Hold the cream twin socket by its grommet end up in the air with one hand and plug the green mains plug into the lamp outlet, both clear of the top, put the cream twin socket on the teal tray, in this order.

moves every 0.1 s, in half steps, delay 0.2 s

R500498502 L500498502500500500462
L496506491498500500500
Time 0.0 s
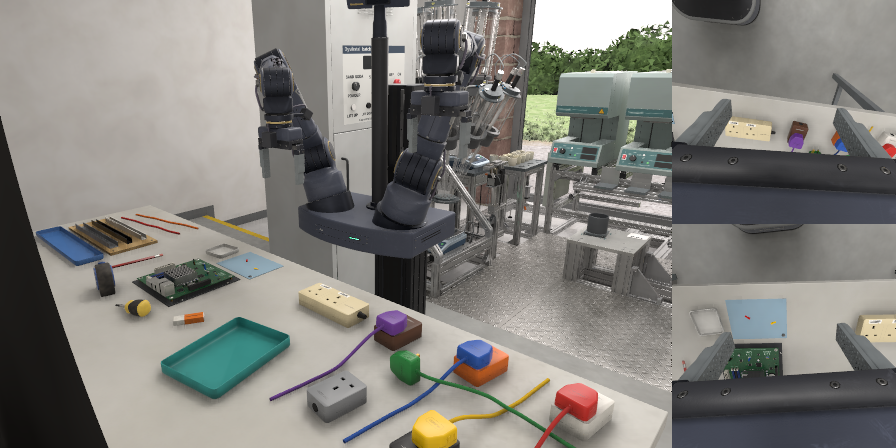C519 R466570546500600500575500434110e456504623 L554549508500600500575500434110e583496580

L491520469497502503500
L483538442494504508500
L478550421492504510500
L473556412490504511500
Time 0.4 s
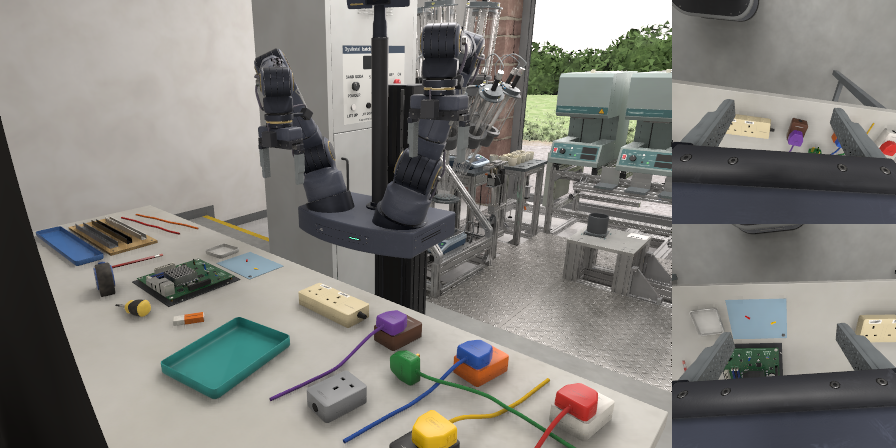C519 R466570546500600500575500434110e456504623 L552553501498600498574501433089e581496576

R499500504 L472560408488504511500
L472560406486504511500
L472560404488504511500
L472560404488504511500
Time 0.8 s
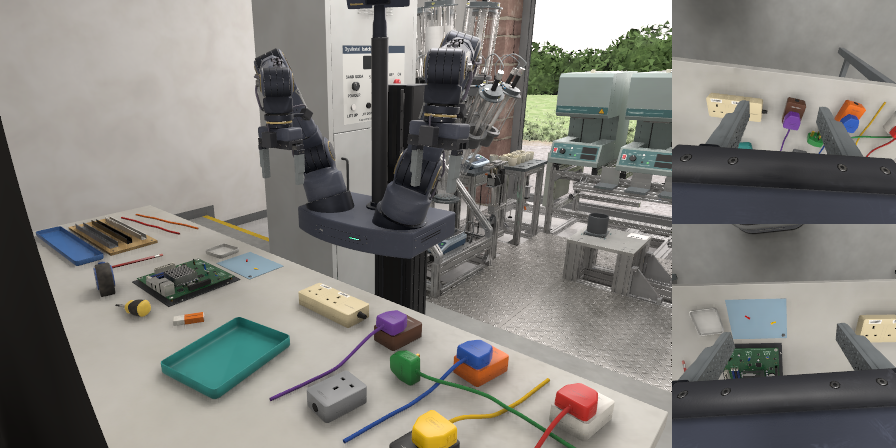C519 R466570546500600500575500434110e456504623 L546566482490599492572501430072e575498562

R500498502 L472560404488504511500
L472558406486504511500
L472558406486506511500
L472558404488506511500
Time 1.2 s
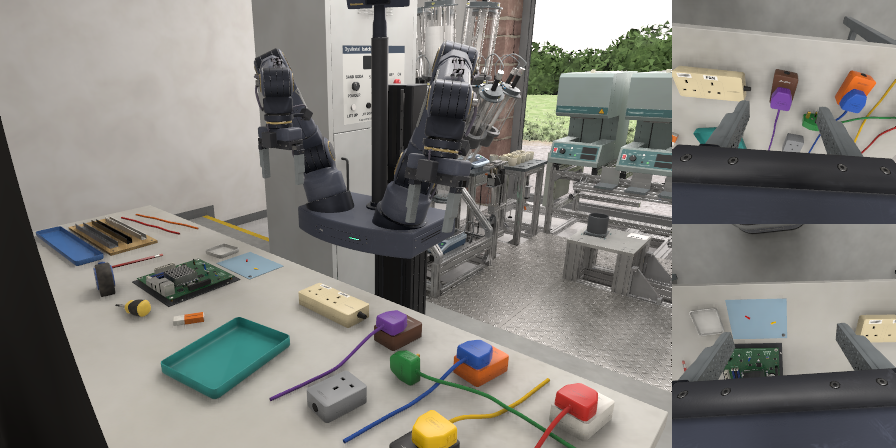C519 R466570546500600500575500434110e456504623 L541579462482597485569502428072e570506546

L472560404488504511500
L469560402488504511500
L470558404486504511500
L471558410488504511500
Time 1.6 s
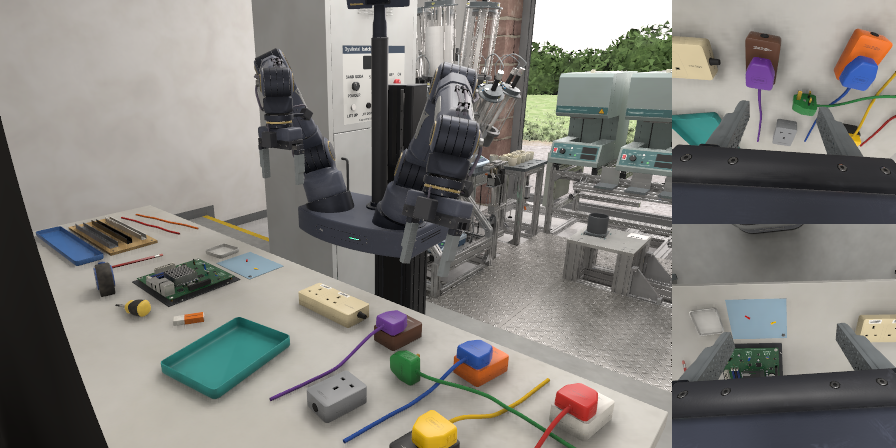C519 R466570546500600500575500434110e456504623 L536590444475595479567501426072e566515533

L471562419490504509500
L473560438491502506500
L475556465
L484534485
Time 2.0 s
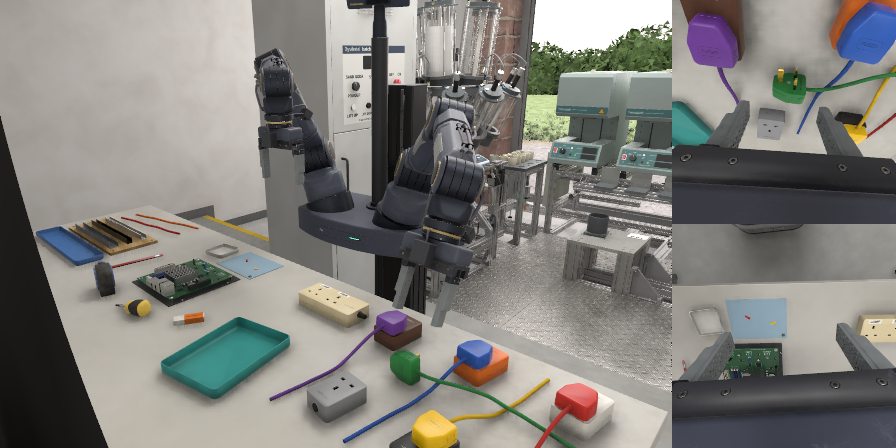C519 R466570546500600500575500434110e456504623 L529605425469591474565500424072e561537517

L493514496
L498500500
hold
hold
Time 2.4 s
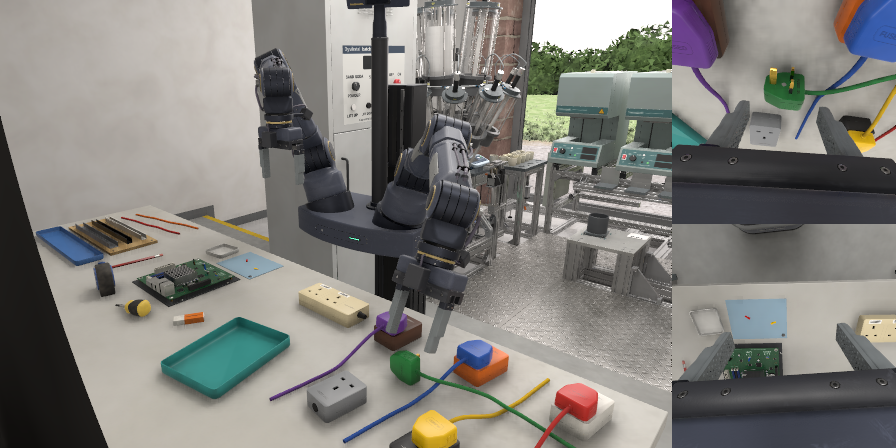C519 R466570546500600500575500434110e456504623 L527610422468591473565500424072e560542515

hold
hold
L499494506
hold
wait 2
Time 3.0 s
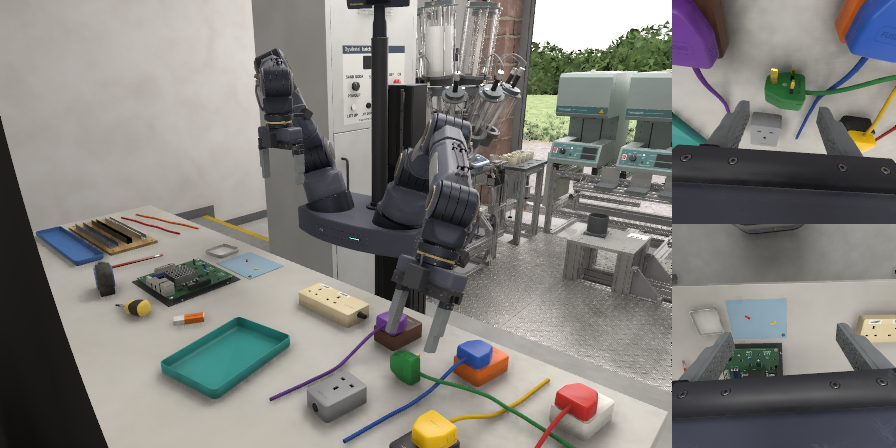C519 R466570546500600500575500434110e456504623 L527609423468591472565500424072e560541515

L498514500500504500496
L496530501500506500500
L494536499
L493524497
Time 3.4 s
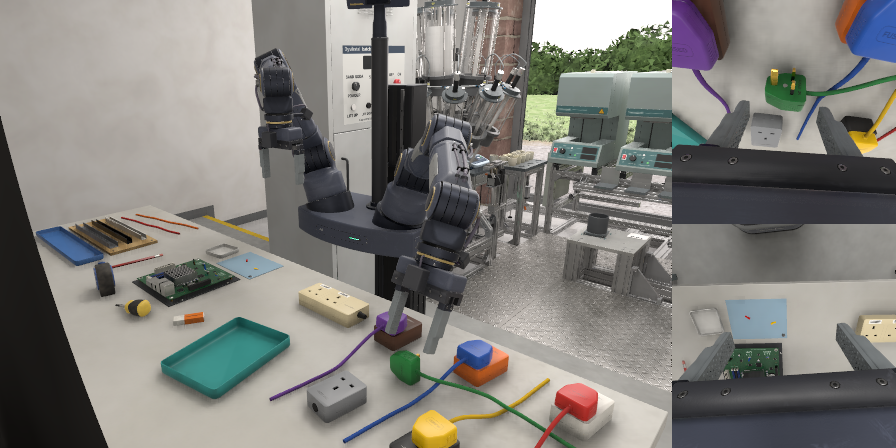C519 R466570546500600500575500434110e456504623 L527613423467591473563500422072e560543514

L491518498
L493514497
L496508499
hold
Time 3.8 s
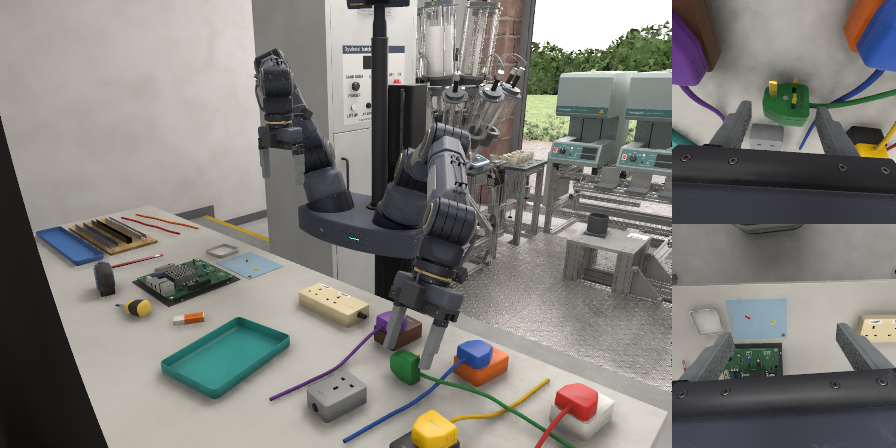C519 R466570546500600500575500434110e456504623 L525618422467591473563500422068e559547513

hold
L501498504500500500460
L499498504500500500460
L499498502500500500460
L499496502500500500460
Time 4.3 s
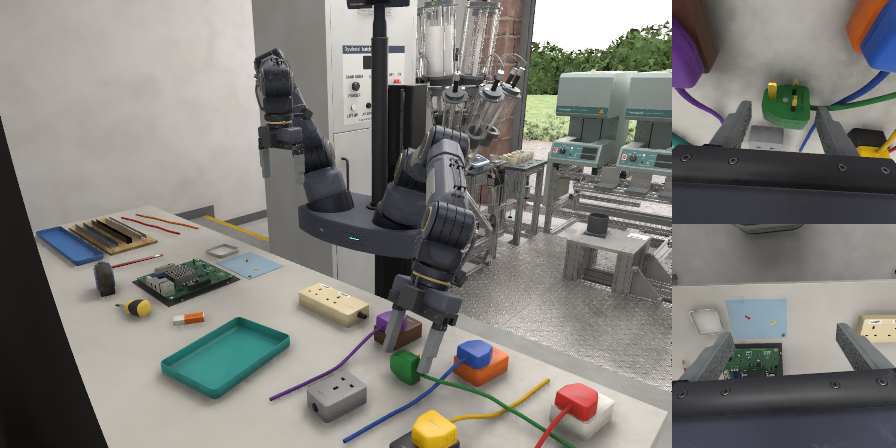C519 R466570546500600500575500434110e456504623 L525618421467591474563500422067e558547512

L500496502500500500490
L501496504500500500490
L501498504500500500490
hold
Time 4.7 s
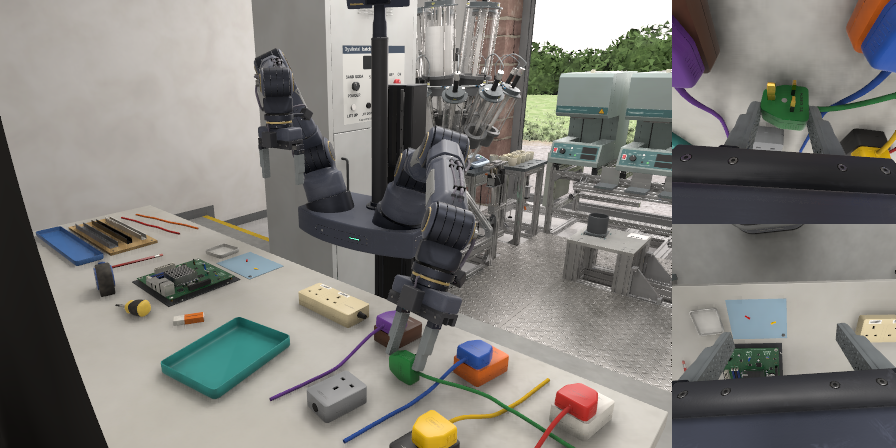C519 R466570546500600500575500434110e456504623 L525618421467591474563500422049e558548512

hold
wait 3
R497498495495498495460 L499474506
R492496483489496488460 L500448510
R486496475483494481460 L500420516498500500500
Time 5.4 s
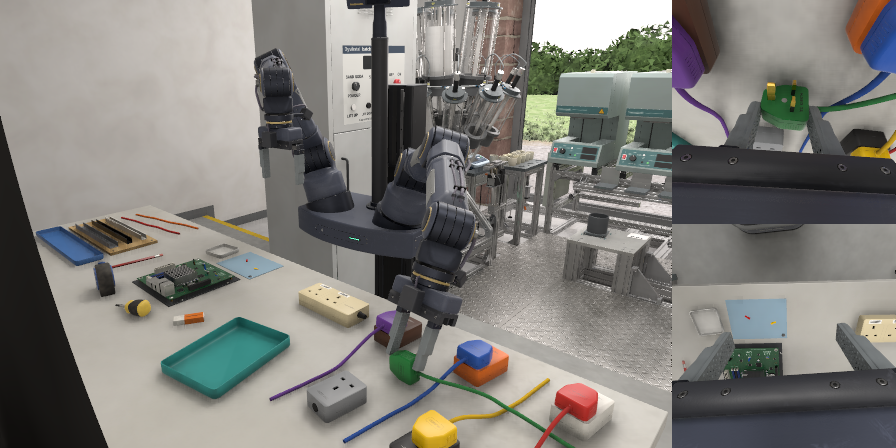C519 R466570545501600499575499434110e455504624 L525617422467591474563500422049e558547513

R484494467480492478466 L497406523498502500500
R481494463478490474500 L486402538499508504500
R483494463478490474500 L472414556500514508500
R483494461478492474500 L456436574499522515500
